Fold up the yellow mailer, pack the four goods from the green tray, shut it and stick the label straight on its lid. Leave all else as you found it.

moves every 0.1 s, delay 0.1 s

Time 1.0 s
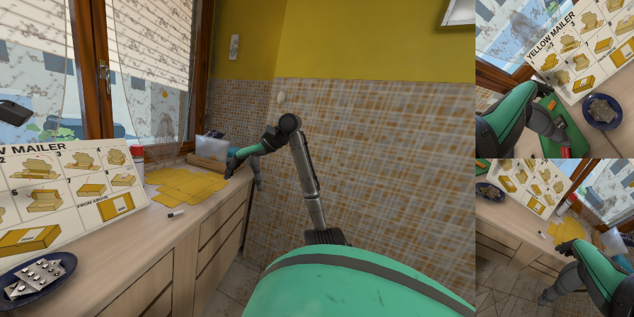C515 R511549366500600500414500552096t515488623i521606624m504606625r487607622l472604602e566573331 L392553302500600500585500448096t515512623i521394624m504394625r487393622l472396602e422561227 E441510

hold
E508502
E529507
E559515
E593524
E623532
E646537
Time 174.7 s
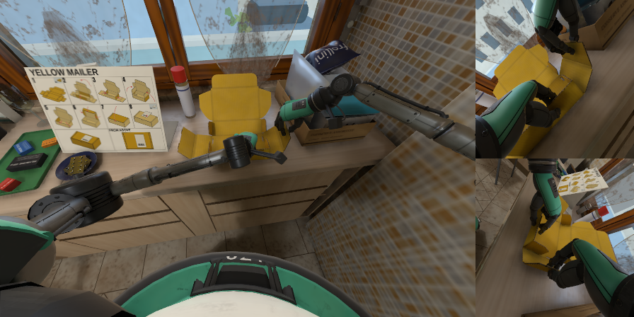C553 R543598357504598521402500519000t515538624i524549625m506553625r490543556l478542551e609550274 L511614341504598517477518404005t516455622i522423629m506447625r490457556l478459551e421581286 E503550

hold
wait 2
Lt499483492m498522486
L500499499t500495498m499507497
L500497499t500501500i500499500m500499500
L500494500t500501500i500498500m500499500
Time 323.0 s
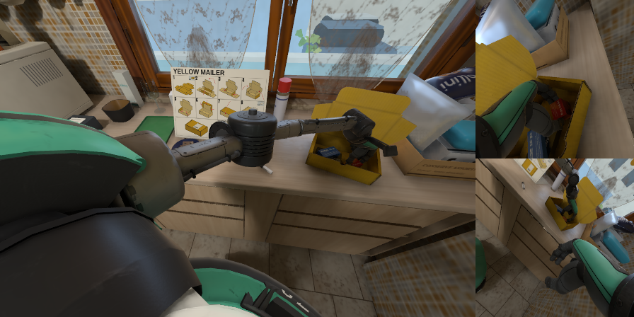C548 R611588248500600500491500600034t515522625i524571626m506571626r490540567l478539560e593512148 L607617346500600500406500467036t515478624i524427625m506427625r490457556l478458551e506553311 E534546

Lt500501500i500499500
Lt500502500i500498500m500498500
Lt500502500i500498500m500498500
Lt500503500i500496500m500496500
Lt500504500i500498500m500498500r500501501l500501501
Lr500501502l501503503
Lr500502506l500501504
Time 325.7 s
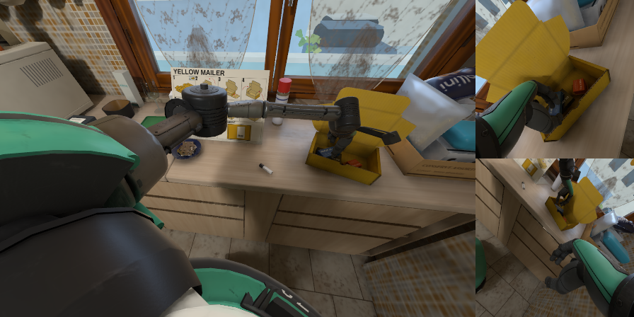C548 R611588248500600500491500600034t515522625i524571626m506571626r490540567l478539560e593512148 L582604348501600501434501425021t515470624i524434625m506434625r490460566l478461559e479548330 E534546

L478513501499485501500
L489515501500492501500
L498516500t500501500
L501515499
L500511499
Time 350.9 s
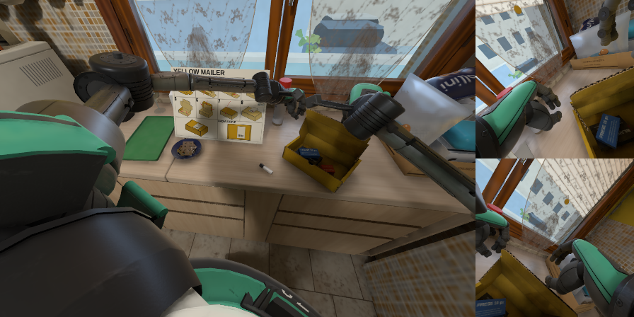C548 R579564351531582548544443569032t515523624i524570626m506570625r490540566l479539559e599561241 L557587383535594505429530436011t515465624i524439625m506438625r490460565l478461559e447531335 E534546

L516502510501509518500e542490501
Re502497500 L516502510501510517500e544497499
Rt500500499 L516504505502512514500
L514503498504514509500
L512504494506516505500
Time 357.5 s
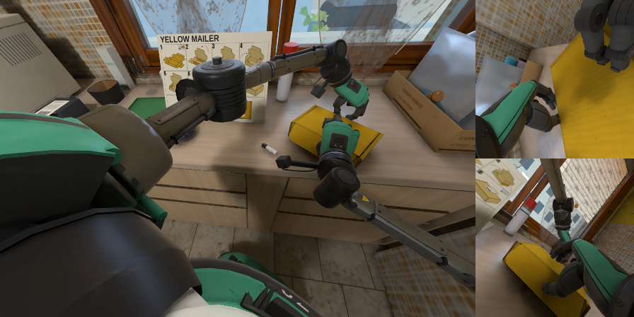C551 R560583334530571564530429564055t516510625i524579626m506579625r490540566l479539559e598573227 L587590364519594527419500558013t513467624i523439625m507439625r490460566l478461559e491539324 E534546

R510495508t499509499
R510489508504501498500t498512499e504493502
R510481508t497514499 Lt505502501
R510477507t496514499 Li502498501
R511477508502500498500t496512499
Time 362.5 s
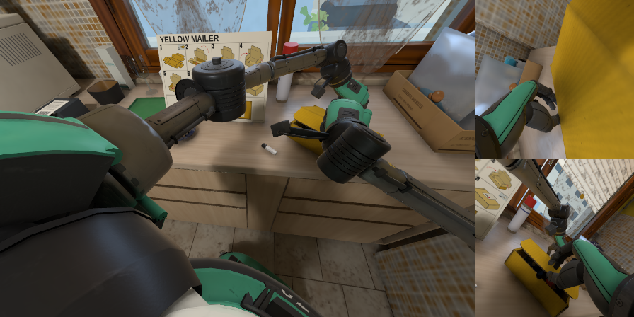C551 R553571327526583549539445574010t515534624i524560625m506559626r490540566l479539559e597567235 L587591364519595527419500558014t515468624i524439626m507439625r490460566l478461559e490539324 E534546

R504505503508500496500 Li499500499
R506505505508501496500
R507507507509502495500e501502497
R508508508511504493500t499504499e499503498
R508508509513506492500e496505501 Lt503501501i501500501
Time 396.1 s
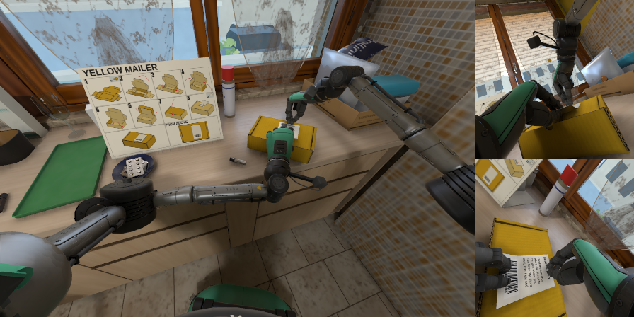C546 R550584380496600506447493585000t515542624i524551625m506550625r490541560l478540554e592555280 L541585356531548582500586450000t515459624i524450626m506446625r490457556l478458551e441578293 E506540

R500509499t502517493i498491496m499492496l500500501
Rt505530484i495483492m498485491l501500500
Rt507537477i494480490m498481488r500501498l500501498
hold
Rt506534479r500501497
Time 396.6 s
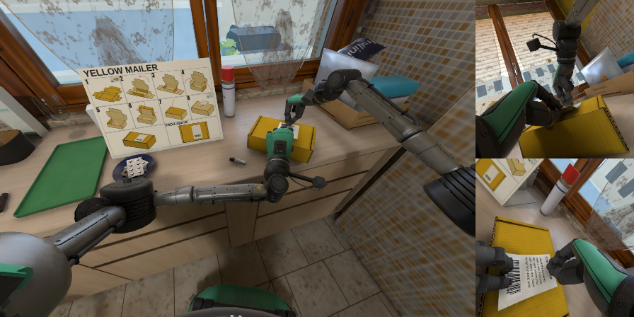C546 R549585380496600507447492584000t515547622i524547624m506547624r490542559l478541554e592556280 L541585356531548582500586450000t515459625i524450626m506446625r490457556l478458551e441578293 E506540

Rt506533479r500501497l500501498
hold
Lt502492497i498506497m500503498
L500498501t501497499i499502499m500501499
L501496502t500501500i500499500m500499500
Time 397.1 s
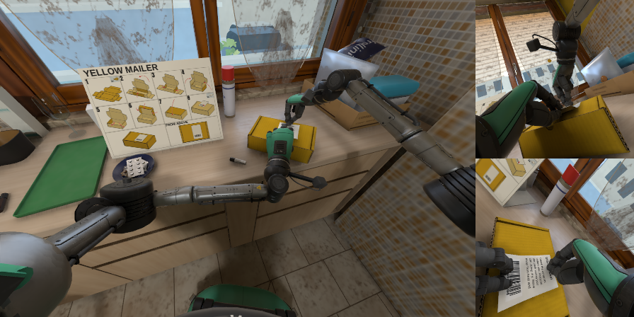C546 R549585380496600507447492584000t515547622i523547624m506547624r490543556l478542551e593556280 L541585357531548582500586450000t515459624i524450626m506446625r490457556l478458551e441578293 E506540

L501495502t500501500i500499500m500499500
Rt504526484i496487493m498488492r500501498l500501498 L500495501t500502500i500498500m500498500
Rt502519489i498491496m499491495 L499496498t500503500i500497500m500497500
Rt501511494i500495498m498496498r500501498 L498496495t500506500i500493500m500494500r500501501l500501501
Rt500503497i501499500m497500500r500501498l500501498 L496497490t501508499i500490500m500492500r500500503
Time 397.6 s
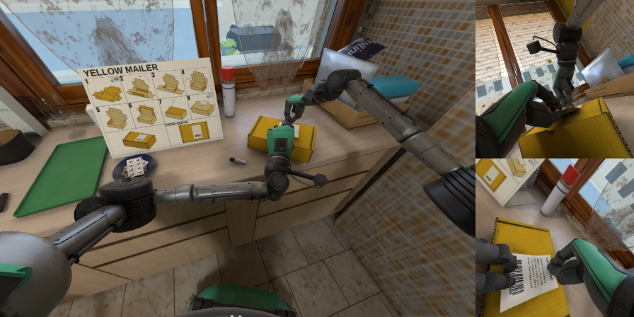C546 R549585380496600507447492584000t516546622i525548624m507547624r490544554l478543549e593556280 L541583356531548582500586450003t514463625i524447625m506443625r490457556l478458551e441578293 E506540

Rt498496500i500504502m497504502l500500499 L494498485t501508499m500495501r500501505l500501504
Rr500499502l501498502 L492498479m500498501r500503505l501501503e490502497
Rr500499504l501497504 L490499476499501501500r500502506l501501506e487502497
Rt500498500r500498505l501498505 L486507483495503505500r500500503e480499498
Ri501503501r500499504 L484516492490505509500t500499500r500499503l501501504e475496498
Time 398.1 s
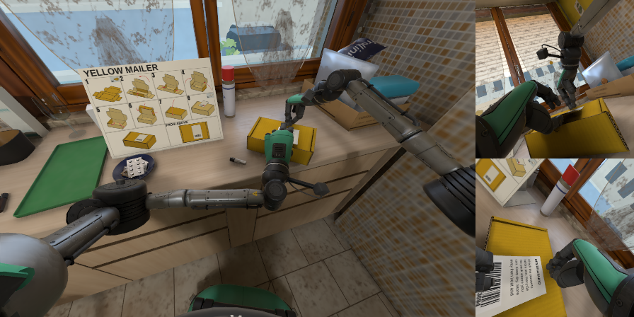C546 R549585381496600507447492584000t514543622i525548625m504549624r490543556l478541551e592556281 L537582348532549581499586449019t515472624i524438625m506437626r490460563l478461556e435579292 E506540

L483520499488506511500r500500502l500500502e474492500
Rl501499501 L484521500487507512500t499498500
Rr500500501 L489523504487507513500t499498500l500500501
Rt499500500l501500501 L495521509488507512500
Rm500502501l500500501 L500516511492504508500
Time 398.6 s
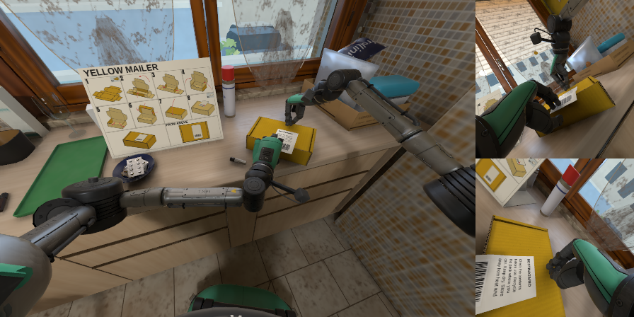C546 R549585381496600507447492584000t514542621i525549625m504549625r490542560l479540554e593556281 L530593347528570566476572435017t515470624i524438625m506437626r490459566l478461559e425574293 E506540

Ri500502500 L502509511
L503503508
Rt499501500i500501500m500501501
L501501503m501494502
Rm501500501 Lm501493502
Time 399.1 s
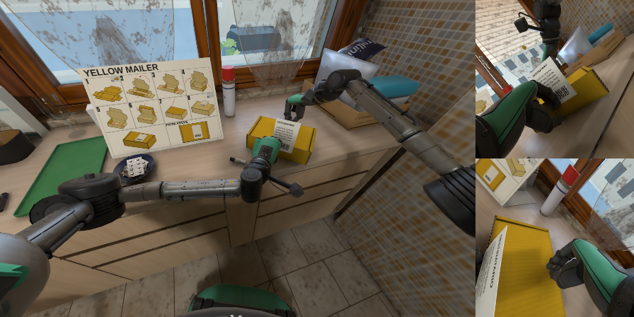C546 R549585381496600507447492584000t514542621i525550625m504550625r490542560l478540555e593556281 L531597349526574562471567432014t515469624i524438625m506442624r490459566l478461560e425574294 E506540

Lm501492502
Ri500500501 Lm501492502
R502500500t499501500 Lm501491503
R502490499i500499500 Lm501491503
R501482497498505503500t499497501i502505502m500504501r500499501 Lm501493502
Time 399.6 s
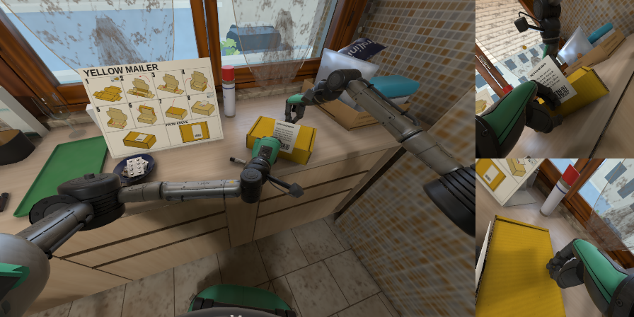C546 R550584380497600506447493584000t514542622i525550626m505550626r490542560l478540555e593555280 L530597349526574562471567432017t515469624i524438625m507436626r490459566l478461560e425574293 E506540

R499477493498512506500t499489502i502513503m500512501r500500502l500500502 Lm500497501
R498476490497516509500t499482502i501514501m500519501r499501503 Lm500499500
R498476489497516509500t500484501i499514499m500517500r499501503e511494494
R499479489497516509500i499511499m501510499r500500502l500500502 Lm499504499
R498480489497516509500i499508499m501503499 Lm499505499
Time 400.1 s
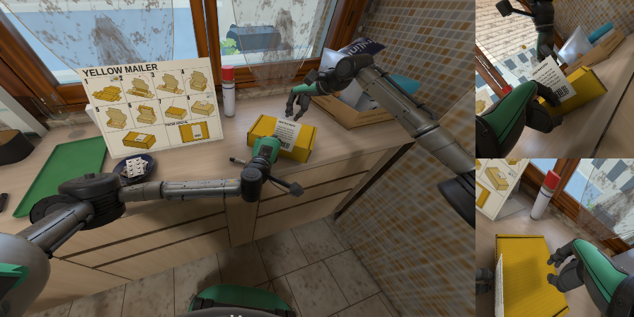C546 R549573376486599504467491594025t513526624i525564626m505569626r490542563l478540557e598553277 L530597349526574562471567432019t515469624i524438625m507433626r490459566l478461560e425574293 E506540

R496482487496516509500t501499500r500499501
R495482485496516509500i499501499r500499501l501500501
R494484483496516509500
R494486482497517509500t501501501r500499501
R493488481497516509500l500499501
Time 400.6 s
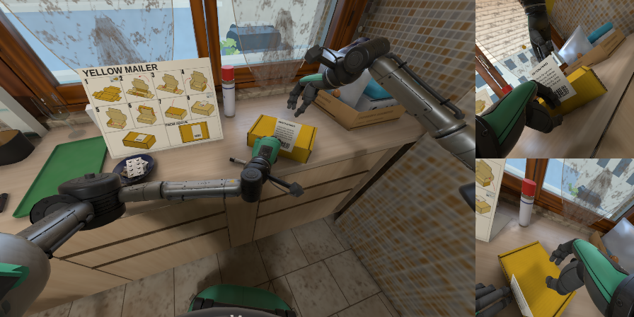C546 R546564369471596505497494600031t514524624i524569626m506570626r490541565l479540559e602553274 L530597349526574562471567432017t515469624i524438625m506437626r490459566l478461560e425574293 E506540

R493490480496516509500r500499501
R492490480496516509500
R492490479496516509500
R492491479496516509500e506499494
R491493478496516509500e506499495
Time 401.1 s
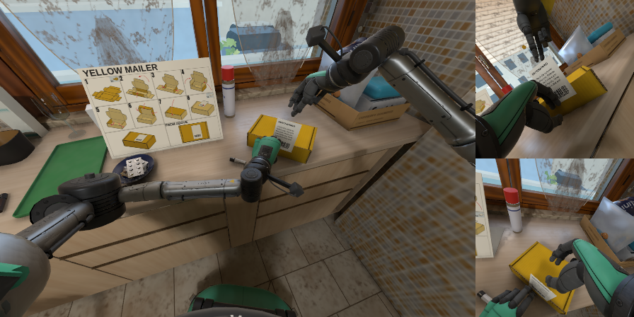C546 R542559359459590510526501597030t515525625i524569625m506570626r490540566l478539560e605554270 L530597349526574562471567432017t515469624i524438625m506437626r490459566l478461560e425574293 E506540

R491499479497513508500
R491506480498510506500
R493512486498506503500
R495518493
R497516498
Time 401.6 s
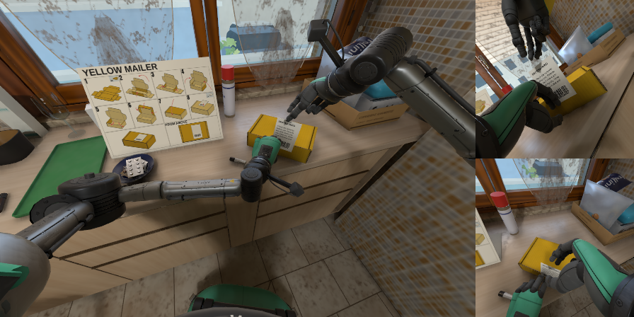C546 R538561350452586515543509590030t515525625i524569625m506570626r490540566l478539560e607556267 L530597349526574562471567432017t515469624i524438625m506437626r490459566l478461560e425574293 E506540

hold
hold
hold
hold
R503503505505501498500
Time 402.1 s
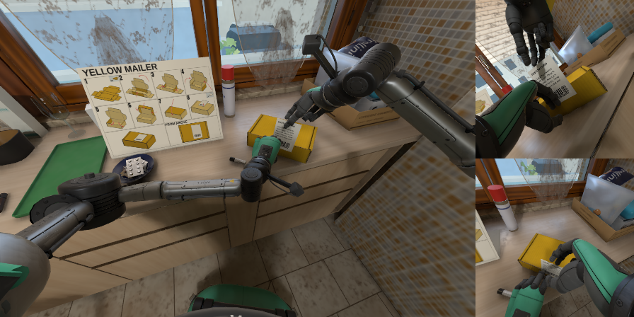C546 R537564350452586514543509590030t515525625i524569625m506570626r490540566l478539560e607557267 L530597349526574562471567432017t515469624i524438625m506437626r490459566l478461560e425574293 E506540

R506507509508502496500
R506510508507502497500
R503510504
R501508501
hold
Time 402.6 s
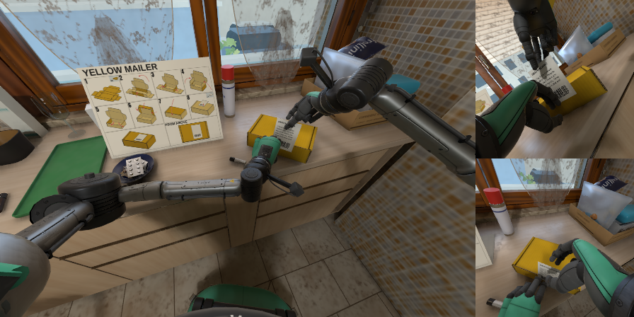C546 R539568353455586523545500589030t515525625i524569625m506570626r490540566l478539560e608559265 L530597349526574562471567432017t515469624i524438625m506437626r490459566l478461560e425574293 E506540

hold
Rt500503500i500497500m500497500
Rt500506500i500495500m500494500
Ri500495500
Rt500505500i500494500m500494500
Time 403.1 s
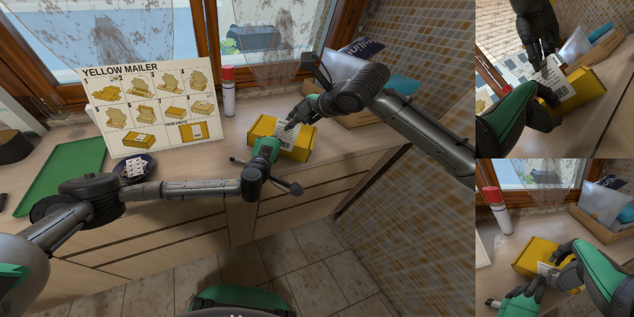C546 R539568353455586523545500589021t515529625i524565626m506565626r490540566l478539560e608559265 L530597349526574562471567432017t515469624i524438625m506437626r490459566l478461560e425574293 E506540

Rt500505500i500494500m500494500
Rt500505500i500494500m500494500
Rt500505500i500494500m500494500
Rt500505500i500494500m500494500
Rt500505500i500494500m500494500
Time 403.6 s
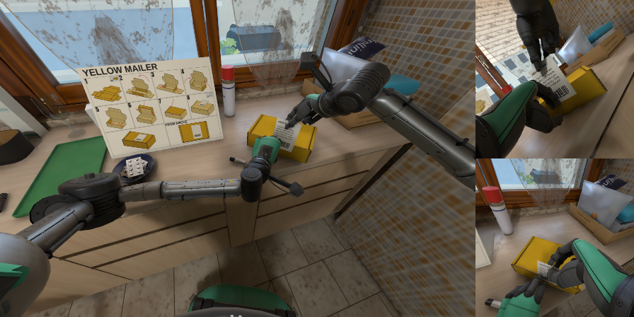C546 R539568353455586523545500589005t515536625i524557626m506556626r490540566l478539560e608559265 L530597349526574562471567432017t515469624i524438625m506437626r490459566l478461560e425574293 E506540

Rt500505500i500494500m500494500
Rt500506500
Rt500505498i499497498m500497498
Rt501509496i498495497m500496497r500501498l501501498
Rt501512495i498494497m500495496r500500497
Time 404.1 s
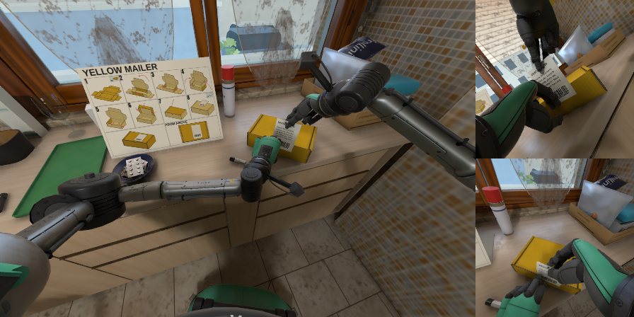C546 R539568353455587523545500589000t515540625i524552625m506552625r490540566l478539559e608559265 L530597349526574562471567432017t515469624i524438625m506437626r490459566l478461560e425574293 E506540

Rl501501497
R500499500r500500497
Rm499495498r500500497l500500498
Rr500500497l500500498
R500498500
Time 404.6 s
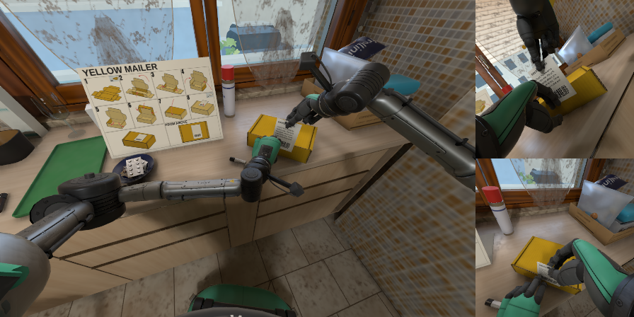C546 R539568353455586523545500589000t515540624i524552625m506551625r490540561l479540556e608559265 L530597349526574562471567432017t515469624i524438625m506437626r490459566l478461560e425574293 E506540

Rr500500497l500501498
hold
Rr500501497l500501498
hold
Rl500501498
L496499499500502500500
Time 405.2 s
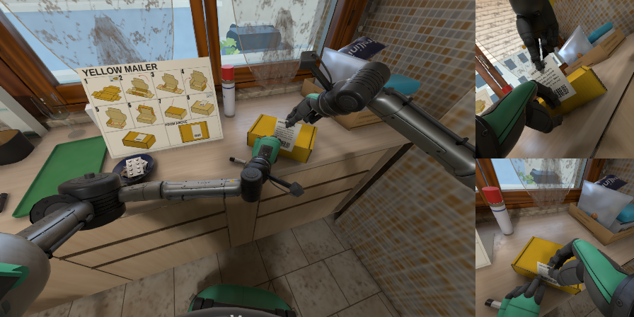C546 R539568353455586523545500589000t515540624i524552625m506552625r490541557l478541552e608559265 L530597349526574562471567432017t515469624i524438625m506437626r490459566l478461560e425574293 E506540

Ri499495498r500501499 L488497497500506500500
L479488502500506500500e471484497
L472475512500504499500e469477499
R497499495502500499500r499502499 L476472522e478477502
R494502488505500497500 L488482528
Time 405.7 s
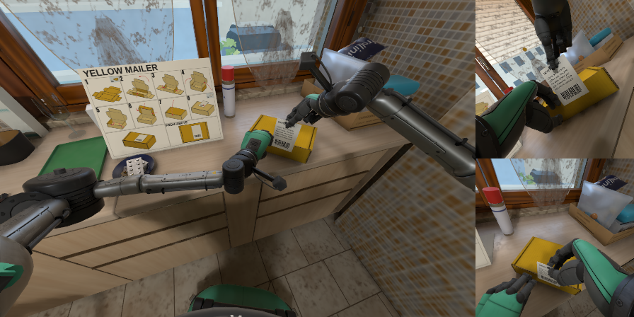C546 R539568353456587523545499589000t515540624i524552625m506551625r490542556l478542551e608559265 L521590353530574560467567434017t515469624i524438625m506437626r490459566l478461560e414566293 E506540

R492503482508500496500 L499495525
R491505480509500496500 L503507515
R490506480509499496500 L502511506
R490508481508499495500
R490509481508500496500
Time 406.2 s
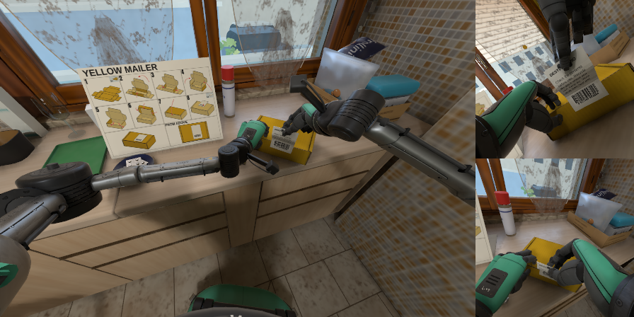C546 R535571344462585536544483588000t515540624i524552625m506552625r490543556l478542551e610562260 L521591361530574560467567434017t515469624i524438625m506437626r490459566l478461560e415566294 E506540

R491508482507500496500
R494505486505500497500e503502495
Lt500499501
R499501499501500500500
Lm501501499
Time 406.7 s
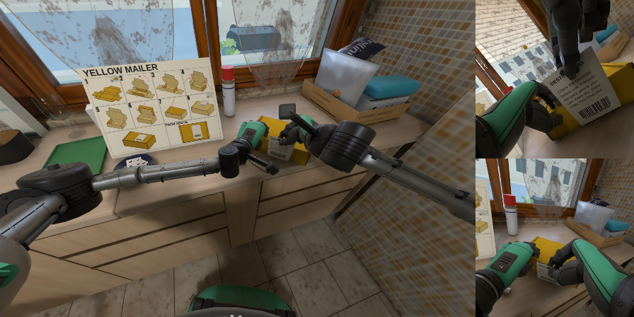C546 R532573339466584543544474586000t515540624i524551625m506552625r490543556l478542551e611563258 L521591361530574560467567434017t515469625i524438625m506437626r490459566l478461560e415566294 E506540

hold
Lt501499500
hold
Lt501499499
R500501501 Lm499501500
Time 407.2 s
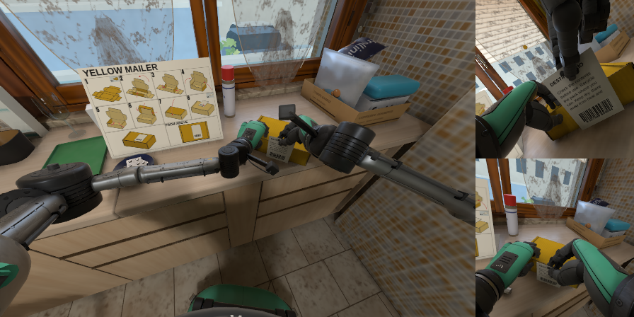C546 R532574339466584543544474586000t515540624i524551625m506552625r490543556l478542551e611563257 L521591361530574560467567434016t515469625i524438625m507437625r490459566l478461560e415566294 E506540

hold
hold
hold
R500480504494504500500 L500494500t500501500i500505500m500499500
R500461509487508501500 L500487501499501501500
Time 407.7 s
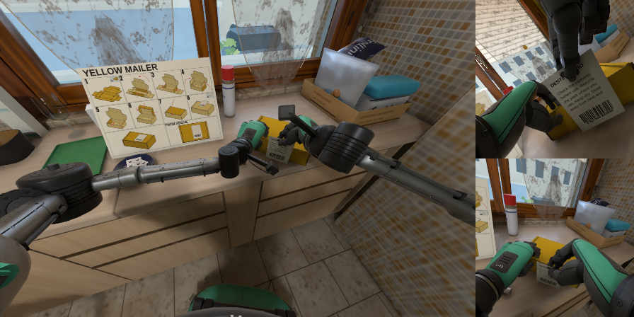C546 R532572340466585541545476586000t515540624i524551625m506552625r490543556l478542551e610563260 L521590361530574560467567434016t515469624i524438626m506438625r490459566l478461560e415566294 E506540

R502451516484506504500 L498484502497505503500i500506500
R506457522484503506500e484477529 L496487502494510505500i500506500
R513471529484501508500 L496489501492513505500i500506500
R517486533483500509500 L497488500492513505500
R517498532482500509500 L497488501491513506500t500495499i499502499m500502500
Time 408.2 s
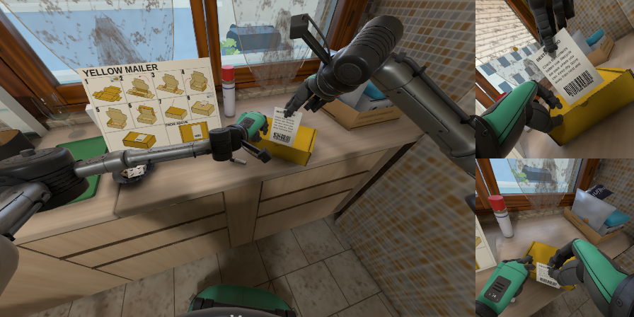C546 R536555351458589517550507586000t515540624i524551625m506552625r490543556l478542551e601554274 L520584361533582547452558434013t515470624i524447626m506437625r490459566l478461560e410556296 E506540

R515502528483500509500 L497488501492513506500t500498500i500502499e493463506
R513505524483501509500 L498491501495508503500t500496500m500504500
R513508523483501509500 Lt500497500i500501500m500505500
R512511521483501508500 L500500499499501500500t500496500
R511513519485500508500 Lt500496500m500505500
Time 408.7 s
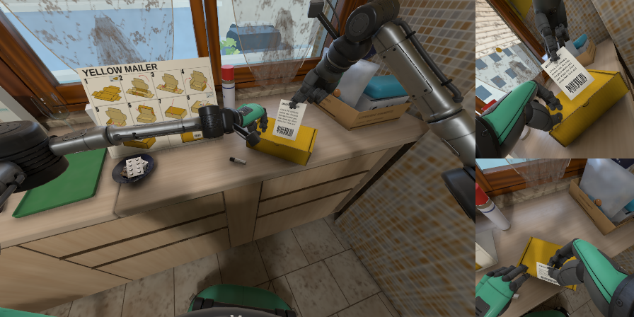C546 R542557362444582490546541579000t515540624i524551625m506552625r490543556l478542551e593550281 L519581361534586537441550437004t515465624i524449625m506442625r490459566l478461560e408546297 E506540

R507510512490500505500 Lt500496500m500505500
Lt500496500m500505500
Lt500496500m500505500
Lt500496500
Lt500499500m500501500
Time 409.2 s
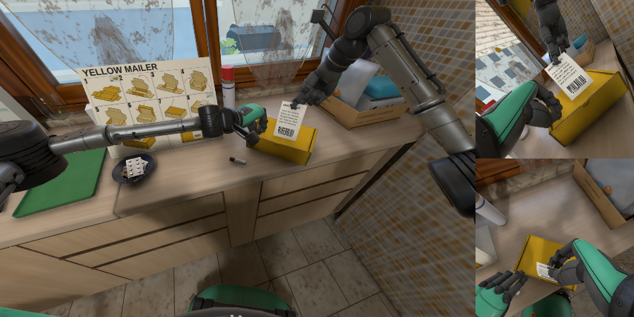C546 R544560365440578483544550575000t515540624i524551625m506552625r490543556l478542551e590549283 L519581361534587537441550437000t515460624i524449625m506449625r490459566l478461560e408546297 E506540

R500502499500502500500 Lt500495498i499503499m500502498l501500499
R499507498500503500500 Lt501491497i499505499m500505498r500500497l501500497
R499509498500503500500 Lt501489496i499506498m500505497
R500510499 Lt500497499i500502499m500501500r500500497
R503511504t502512496i498496499 Lr500500497l500500498
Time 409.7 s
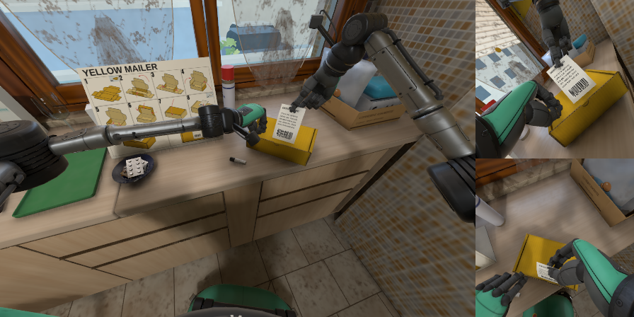C546 R544563364440578485547550573000t515540624i524551625m506552625r490543556l478542551e591551282 L519581361534587537441550437000t515458624i524450625m507450625r490460563l479461557e408546297 E506540

R507513512 Ll500499498
R510515518 L507500498500498500500r500499498
R510518519 L519500493499496500500
R508522516 L530502490498495501500
R507524512 L534504492499494501500
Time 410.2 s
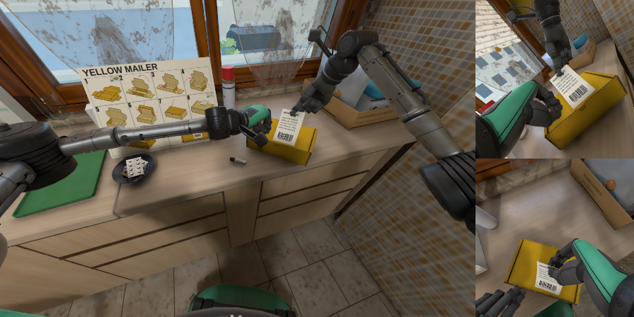C546 R548571372440578484546550573000t515541624i524552626m506552625r490543556l478542551e588552284 L525581358532587537444549433000t515459624i524450625m506450625r490459560l479460555e414548300 E506540

R506524508 L534506496499494501500e535506512
R503523505 L534508498499494501500e537505511
R501517503 L527505499499496501500
L514504498
L503500499500499500500
